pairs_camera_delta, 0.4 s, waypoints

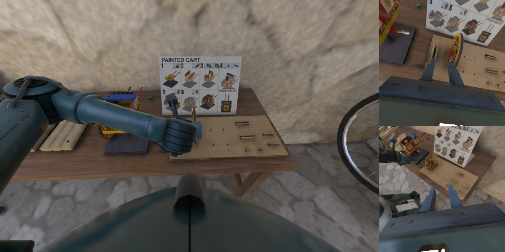R 392 -47 271, -58 5 81, 65 -57 50, 30. L -27 6 492, -3 -6 100, 100 -4 3, 32. Base. Head 0 48. Camera 545, 0 -67 -74

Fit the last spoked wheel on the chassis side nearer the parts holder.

R: position x=+0 y=+0 z=+0 rotation rx=+0.0 ry=-0.1 rz=+0.0 | L: position x=+50 y=+7 z=-1 | base forward=+0 left=+0 turn_left=+0.0
